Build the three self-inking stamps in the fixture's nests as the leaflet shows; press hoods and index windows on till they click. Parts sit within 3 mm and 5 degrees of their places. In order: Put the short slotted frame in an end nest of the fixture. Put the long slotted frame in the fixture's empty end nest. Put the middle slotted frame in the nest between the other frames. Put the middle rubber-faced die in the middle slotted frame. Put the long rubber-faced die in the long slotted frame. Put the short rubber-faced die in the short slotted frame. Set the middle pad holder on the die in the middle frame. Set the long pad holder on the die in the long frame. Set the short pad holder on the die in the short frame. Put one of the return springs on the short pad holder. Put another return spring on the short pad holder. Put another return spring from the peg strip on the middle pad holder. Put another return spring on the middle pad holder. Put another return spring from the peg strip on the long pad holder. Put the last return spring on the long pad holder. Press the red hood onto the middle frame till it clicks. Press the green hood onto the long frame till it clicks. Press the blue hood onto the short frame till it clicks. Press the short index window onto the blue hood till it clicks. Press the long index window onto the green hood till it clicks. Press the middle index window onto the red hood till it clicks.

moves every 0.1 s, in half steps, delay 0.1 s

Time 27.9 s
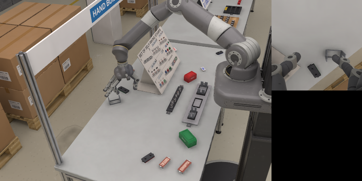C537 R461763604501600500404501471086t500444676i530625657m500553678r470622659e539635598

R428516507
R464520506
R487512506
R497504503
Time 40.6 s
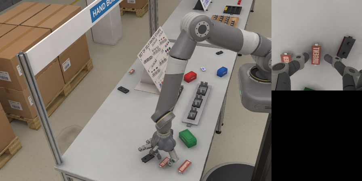C537 R513781482500600501425500566040t500467676i530624657m500530678r470625657e548624513

R500510500t500513500m500488500
R500506500m500488500
Rt500503499i500499501m500496499r500499501
Rt500503499i500495504m500496499r500495504
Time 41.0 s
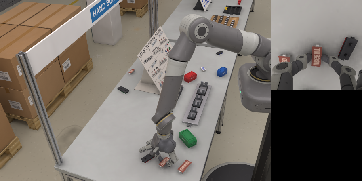C537 R513782482500600500425500566023t500476676i530624657m500522679r470625657e547626512

Ri500493506m500496498r500493506
Rt500504499i500493506m500495498r500493506
Ri500494505m500495499r500493505
R500502500
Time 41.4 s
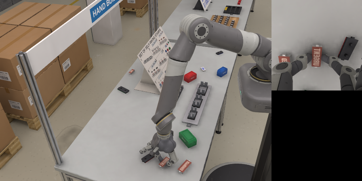C537 R513783482500600500425500566023t500475676i530618663m500522678r470618662e547626513

Rt500505499i500498501m500494499
R500500500t500508498i500497502m500489497r500496503
R500496500t500511497i500494504m500485495r500493505
R501482502i500492505m500484494r500492505
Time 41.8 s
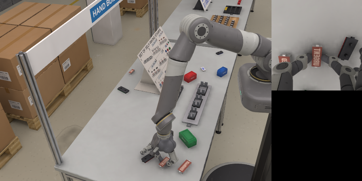C537 R513783482500600500425500566022t500476676i530614666m500521678r470613666e547626513

R504466505i500492505r500492505
R513444525500496500500i500492505r500492505
R526430551500494500500i500492505r500492505
R543438581500492500500i500492504r500492504e539434566
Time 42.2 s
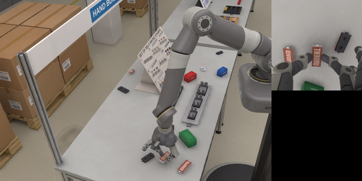C537 R515773485500600501423499564021t500477676i530604672m500521678r470603672e550620515

R554456600499492498500
R559472609499490498500
R560482614500490497500i500496501r500498501
R562490612502492499500
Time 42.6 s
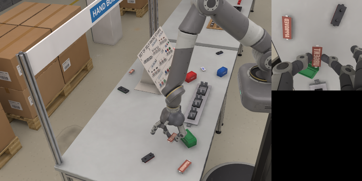C537 R526764508499600500419500559021t500477676i530597675m500521678r470596676e559606530

R562494612502492499500
R562498612500490497500
R561500615500490497500
R560500614500492500500
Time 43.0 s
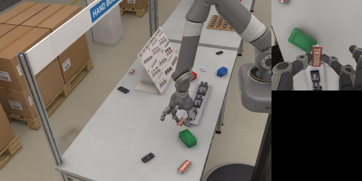C537 R540763533500600500415500553021t500477676i530594676m500521678r470595676e567600543

R562500612502492499500
R562500612502492499500e542494577
R562500612502492499500
R562498612502492499500
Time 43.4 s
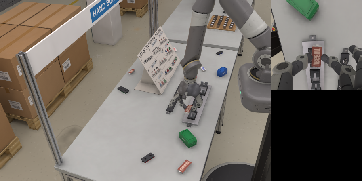C537 R553763558500600500412500547021t500477676i530594676m500521678r470595676e575598559

R560500611502492499500
R557504603502492499500
R550508591502492499500
R534514563500494500500
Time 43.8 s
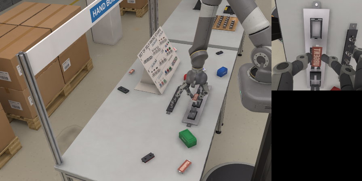C537 R566764582500600501409500541021t500477676i530594676m500521678r470595676e588598576

R518518534
R506514513502500499500
hold
hold
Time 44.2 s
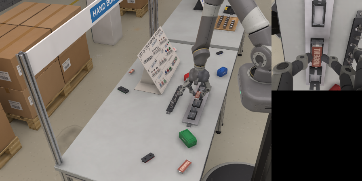C537 R570767589501600500408500539021t500477676i530594676m500521678r470595676e592601584

hold
R500506500
R500512500
R500516500
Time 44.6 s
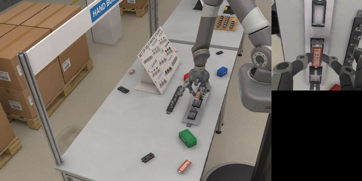C537 R570768589501600501408500539021t500477676i530594676m500521678r470595676e591602583

R500518500503500500500
R500520500
R499520498
R500522500500500500500
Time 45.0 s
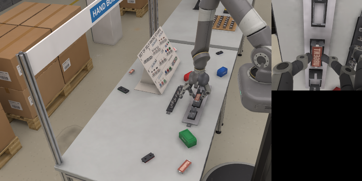C537 R570772589501600502408500539021t500477676i530594676m500521678r470595676e584605581

R501522502
R500520500
R500514500
R500508500
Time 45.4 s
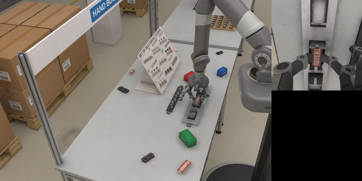C537 R570777589501600501408500539021t500477676i530594676m500521678r470595676e577609580

hold
hold
hold
Rt500505498m500492497
